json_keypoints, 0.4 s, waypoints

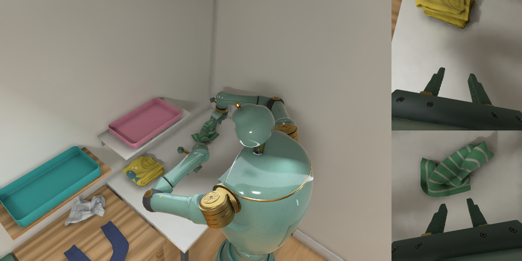R 548 -407 903, 15 0 -99, 0 -100 0, 42. L 409 15 942, 39 0 -92, 0 -100 1, 50. Base. Camera -258 732 2106, 48 -56 -67, -75 -66 1
{"right": {"points": [530.0, -406.9, 1021.9, 547.6, -375.5, 903.3, 547.6, -438.0, 903.2]}, "left": {"points": [361.8, 15.9, 1052.6, 408.7, -19.6, 942.3, 408.6, 50.3, 941.9]}, "base": [0.0, 0.0, 0.000]}

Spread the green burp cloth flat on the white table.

{"right": {"points": [544.9, -420.9, 982.0, 555.9, -393.9, 862.4, 555.9, -448.4, 862.6]}, "left": {"points": [361.9, 15.9, 1052.5, 408.7, -19.6, 942.2, 408.6, 50.3, 941.9]}, "base": [0.3, 0.0, 0.000]}
